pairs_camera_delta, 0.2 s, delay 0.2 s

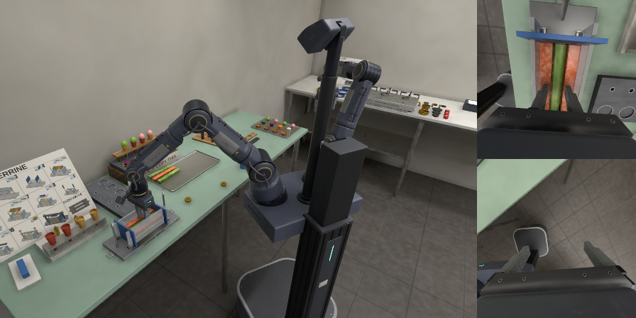R 484 -284 1653, -3 86 50, 90 -20 40, 110. L -384 235 1190, -3 86 51, -81 -31 49, 33. Base. Camera 888, 3 -86 -50

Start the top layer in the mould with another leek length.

L: position x=+0 y=-40 z=-9 | base forward=+0 left=+0 turn_left=+0.0
